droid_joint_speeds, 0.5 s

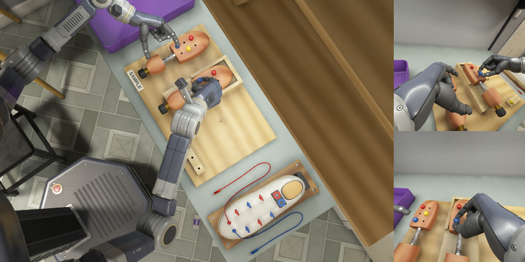R joints -2 47 -41 64 20 -52 67, 646 92 113, 9 62 -78, 98 -20 -4, 4, tips 15 32 124, 16 56 126, 6 45 63, -10 43 56, -22 42 51. L joints 49 51 -50 54 97 -71 -11, 599 240 136, -14 -80 -58, -98 18 -1, 59, tips 15 4 125, 15 -97 125, 6 -44 74, -10 -40 66, -21 -39 60. Torso joints 574. Base. Camera 421 -196 1329, 10 13 -99, 83 -56 1

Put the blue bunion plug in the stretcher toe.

[-0.03, 0.02, 0.01, -0.04, -0.01, 0.00, 0.02, 1.00, -0.004, -0.025, 0.012, -0.006, 0.026, 0.014, 0.000, 0.000, 0.000, -0.001, 0.002, 0.000, 0.000, 0.000, 0.000, 0.00, 0.00, 0.00, 0.00, 0.00, 0.00, 0.00, 0.38, 0.000, 0.000, 0.000, 0.000, 0.000, 0.000, 0.000, 0.000, 0.000, 0.000, 0.000, 0.000, 0.000, 0.000, 0.000, 0.000, 0.000, 0.000, 0.000]
